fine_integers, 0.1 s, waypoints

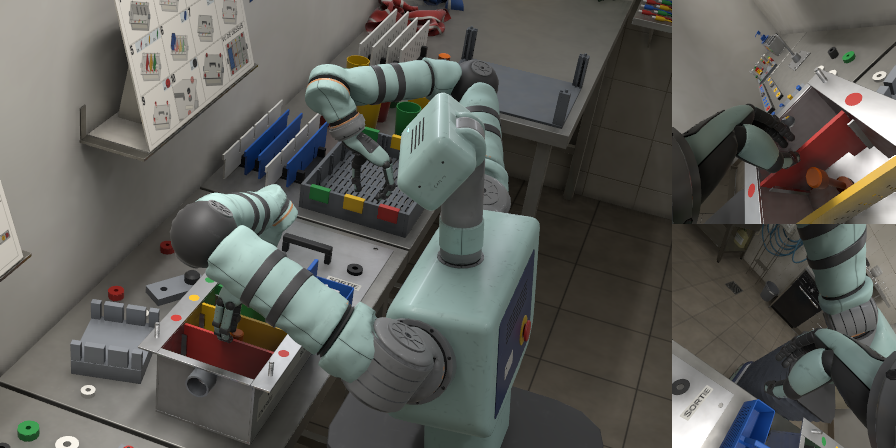R 287 -319 245, 0 0 -100, -100 7 0, 31, tips 13 18 105, 20 61 106, 6 61 106. L 380 63 147, -1 7 -100, 3 -100 -7, 15, tips 12 -26 104, 20 -53 105, 5 -53 105. Base. Camera -190 1382 1256, 25 -81 -53, -93 -36 11
28708,-31917,24493,-21383,23004,-3,3079,1278,1770,10493,2000,6142,10576,566,6076,10568,37951,6259,14717,-30728,-472,105,1453,1218,-2582,10426,2017,-5288,10541,537,-5303,10545,0,0,0

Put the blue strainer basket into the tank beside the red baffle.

29690,-30636,23039,-21232,23075,34,3398,1278,1799,10483,1999,6218,10525,565,6068,10561,37876,7054,15574,-30720,-447,130,1484,1215,-2597,10426,2021,-5264,10548,535,-5312,10543,-14,66,-4
